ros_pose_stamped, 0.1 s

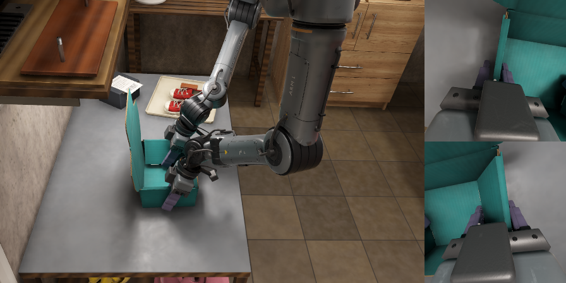R 283 -84 25, 42 0 -91, 0 -100 0, 56. L 285 110 25, 42 10 -90, -1 -99 -12, 27. Base. Camera 314 908 964, -13 -74 -66, -99 11 8
right_pose: {position: {x: 0.2832, y: -0.0838, z: 0.0254}, orientation: {x: 0.976, y: 0.001, z: 0.218, w: 0.000}}
right_gripper: {position: 0.0560}
left_pose: {position: {x: 0.2852, y: 0.1104, z: 0.0247}, orientation: {x: -0.975, y: 0.018, z: -0.213, w: 0.055}}
left_gripper: {position: 0.0268}
base: {forward: 0.0000, left: 0.0000, turn_left: 0.000}

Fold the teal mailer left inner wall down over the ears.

right_pose: {position: {x: 0.2846, y: -0.0899, z: 0.0323}, orientation: {x: 0.974, y: 0.002, z: 0.226, w: 0.001}}
right_gripper: {position: 0.0158}
left_pose: {position: {x: 0.2859, y: 0.1098, z: 0.0265}, orientation: {x: -0.971, y: 0.018, z: -0.226, w: 0.077}}
left_gripper: {position: 0.0314}
base: {forward: -0.0001, left: 0.0000, turn_left: 0.000}
